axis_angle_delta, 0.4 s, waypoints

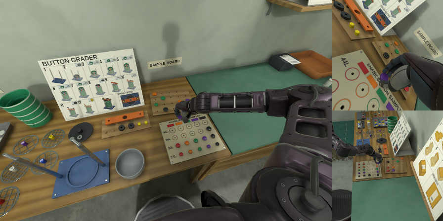R 464 -228 53, 1 0 -100, 97 26 1, 17, tips 12 24 105, 20 54 106, 5 54 106, -8 34 49, -18 33 45. Base. Head -20 51. Camera 122 -29 582, 59 -21 -78, -34 -94 0

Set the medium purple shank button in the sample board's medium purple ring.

position: -7.6 -6.4 -0.9; rotation: -0.13 0.35 0.93 1.5; gripper: 0.2; thumb: 0.1 0.9 -0.2; index: -0.1 -0.5 -0.1; middle: 0.0 -0.4 -0.2; ring: 0.0 0.0 0.0; little: 0.0 0.0 -0.1
base: 0.0 0.0 0.0
head: 0.1 0.0
